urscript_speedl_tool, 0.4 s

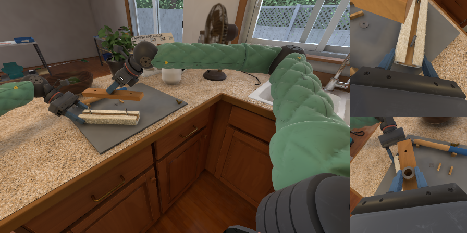R -256 254 564, -76 64 12, 16 0 99, 32. L -393 377 539, 75 66 -4, -5 0 -100, 65. Base. Camera 405, 0 57 82, 100 0 0

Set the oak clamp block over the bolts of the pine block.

speedl(in_tool([-0.021, -0.070, 0.083, 0.18, -0.01, -0.15]), a=5) # right
rq_move(205) # right
speedl(in_tool([0.001, 0.000, 0.001, 0.00, 0.00, 0.00]), a=5) # left
rq_move(128) # left
set_base([0.000, 0.000, 0.000])
